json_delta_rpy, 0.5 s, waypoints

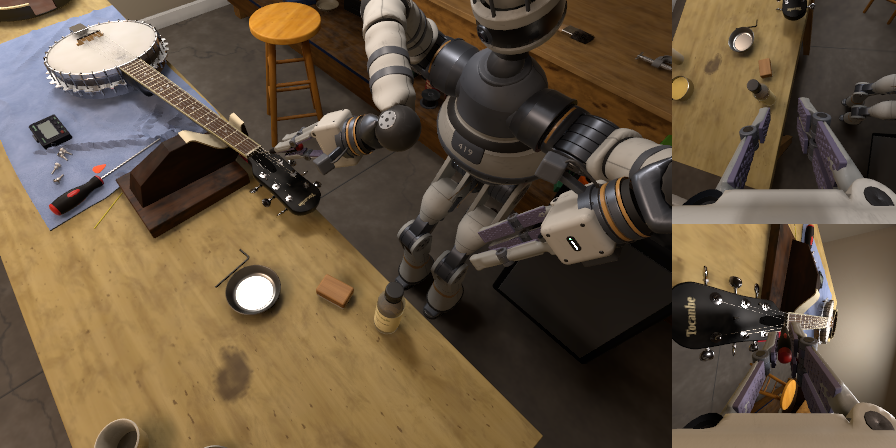R 499 -130 148, 38 -77 -52, 16 -49 85, 13. L 443 265 222, 25 -50 -83, -96 -21 -17, 35. Camera 780 349 670, -37 -45 -81, -77 63 0

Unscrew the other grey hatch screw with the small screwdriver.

{"right": {"position": {"x": 0.3, "y": 2.9, "z": 4.0}, "grip": 0.00}, "left": {"position": {"x": 0.0, "y": 0.2, "z": -0.2}}}
